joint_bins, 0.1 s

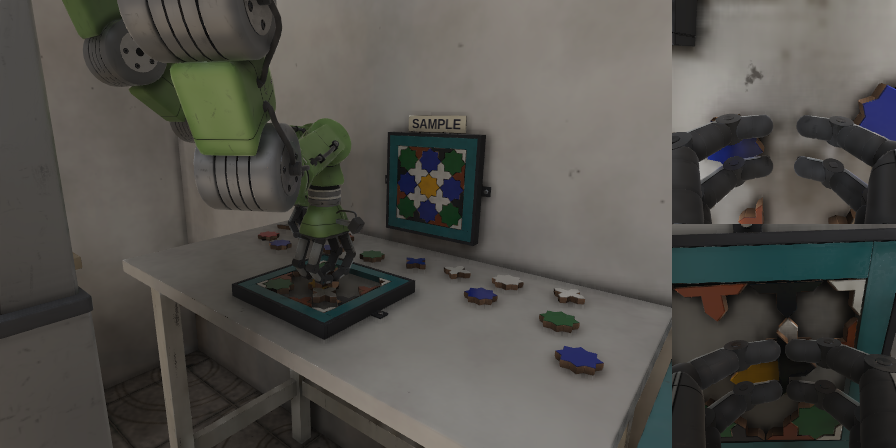R joints -30 -20 36 81 140 119 -10, 366 -33 46, 0 0 -100, -100 0 0, 3, tips 18 -10 130, 18 9 130, -18 9 130, -18 -10 131. L joints 2 19 20 45 32 -102 -47, 574 218 28, 0 0 -100, -23 97 0, 17, tips 18 16 131, 18 -16 130, -18 -16 131, -18 16 131. Torso joints 844. Base. Camera -188 -592 362, 70 67 -25, 69 -73 -1

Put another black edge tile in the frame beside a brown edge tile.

128 128 128 128 128 128 128 0 128 128 128 128 128 128 128 128 128 128 128 128 128 127 128 128 128 128 128 34 128 128 128 128 128 128 128 128 128 128 128 128 128 145 128 128
